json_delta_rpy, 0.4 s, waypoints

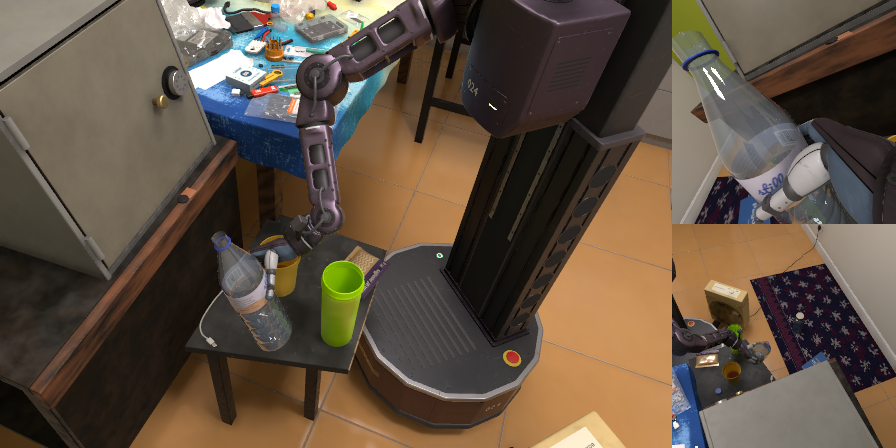R 563 14 199, 62 65 -44, 59 -76 -28, 77, tips 12 -7 104, 17 83 105, 4 83 105, -10 84 102, -23 80 90. Camera 698 609 1041, -31 -60 -73, -92 39 6

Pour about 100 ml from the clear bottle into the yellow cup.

{"arm": {"position": {"x": -0.2, "y": -5.3, "z": 5.9}, "rotation": {"roll": -6.4, "pitch": -10.6, "yaw": 9.3}, "grip": 0.77, "thumb": {"thumb_x": 0.9, "thumb_y": 15.9, "thumb_z": 3.0}, "index": {"index_x": -0.1, "index_y": -10.0, "index_z": 1.5}, "middle": {"middle_x": 0.2, "middle_y": -12.0, "middle_z": -0.6}, "ring": {"ring_x": 0.2, "ring_y": -1.7, "ring_z": 0.3}, "little": {"little_x": 0.1, "little_y": 0.1, "little_z": 0.3}}}
